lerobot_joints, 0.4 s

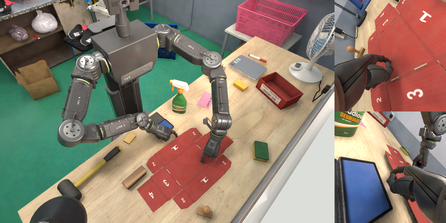R joints 76 47 -110 126 19 -44 66, 420 -48 5, 12 11 -99, 71 69 16, 0, tips 28 65 80, 23 94 101, 5 34 54, -8 32 50, -18 31 46. L joints 85 17 -107 58 108 -46 -42, 632 52 20, 8 20 -98, -28 94 17, 0, tips 27 -66 79, 25 -92 102, 4 -34 54, -8 -32 50, -18 -32 46. Torso joints 768. Base. Camera 837 -388 919, -47 39 -79, 63 77 0
{"right_j1.pos": 76.3, "right_j2.pos": 46.5, "right_j3.pos": -110.0, "right_j4.pos": 126.5, "right_j5.pos": 19.3, "right_j6.pos": -43.6, "right_j7.pos": 66.5, "right_grip.pos": 0, "right_thumb_x.pos": 27.7, "right_thumb_y.pos": 65.4, "right_thumb_z.pos": 79.6, "right_index_x.pos": 23.3, "right_index_y.pos": 93.8, "right_index_z.pos": 101.0, "right_middle_x.pos": 4.5, "right_middle_y.pos": 33.9, "right_middle_z.pos": 53.8, "right_ring_x.pos": -8.4, "right_ring_y.pos": 31.6, "right_ring_z.pos": 49.6, "right_little_x.pos": -18.4, "right_little_y.pos": 31.0, "right_little_z.pos": 46.1, "left_j1.pos": 85.5, "left_j2.pos": 16.8, "left_j3.pos": -106.6, "left_j4.pos": 57.9, "left_j5.pos": 108.3, "left_j6.pos": -46.4, "left_j7.pos": -42.4, "left_grip.pos": 0, "left_thumb_x.pos": 27.4, "left_thumb_y.pos": -65.9, "left_thumb_z.pos": 79.5, "left_index_x.pos": 25.1, "left_index_y.pos": -92.5, "left_index_z.pos": 102.1, "left_middle_x.pos": 4.2, "left_middle_y.pos": -33.9, "left_middle_z.pos": 54.1, "left_ring_x.pos": -8.2, "left_ring_y.pos": -31.8, "left_ring_z.pos": 49.6, "left_little_x.pos": -18.3, "left_little_y.pos": -31.7, "left_little_z.pos": 45.8, "t1.pos": 768.1, "forward.pos": 0.0, "left.pos": 0.0, "turn_left.pos": 0.0}

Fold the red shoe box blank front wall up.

{"right_j1.pos": 76.3, "right_j2.pos": 45.4, "right_j3.pos": -109.1, "right_j4.pos": 124.4, "right_j5.pos": 20.6, "right_j6.pos": -44.0, "right_j7.pos": 67.0, "right_grip.pos": 0, "right_thumb_x.pos": 27.5, "right_thumb_y.pos": 66.0, "right_thumb_z.pos": 79.7, "right_index_x.pos": 24.3, "right_index_y.pos": 91.8, "right_index_z.pos": 102.0, "right_middle_x.pos": 4.5, "right_middle_y.pos": 33.4, "right_middle_z.pos": 54.0, "right_ring_x.pos": -8.4, "right_ring_y.pos": 31.0, "right_ring_z.pos": 50.3, "right_little_x.pos": -18.1, "right_little_y.pos": 31.0, "right_little_z.pos": 46.6, "left_j1.pos": 85.2, "left_j2.pos": 15.6, "left_j3.pos": -107.6, "left_j4.pos": 56.7, "left_j5.pos": 107.8, "left_j6.pos": -47.5, "left_j7.pos": -42.7, "left_grip.pos": 0, "left_thumb_x.pos": 27.4, "left_thumb_y.pos": -66.2, "left_thumb_z.pos": 79.8, "left_index_x.pos": 30.1, "left_index_y.pos": -84.3, "left_index_z.pos": 104.6, "left_middle_x.pos": 4.2, "left_middle_y.pos": -33.5, "left_middle_z.pos": 54.4, "left_ring_x.pos": -8.3, "left_ring_y.pos": -31.9, "left_ring_z.pos": 49.5, "left_little_x.pos": -17.8, "left_little_y.pos": -32.0, "left_little_z.pos": 45.9, "t1.pos": 767.5, "forward.pos": -0.3, "left.pos": -0.2, "turn_left.pos": 0.0}
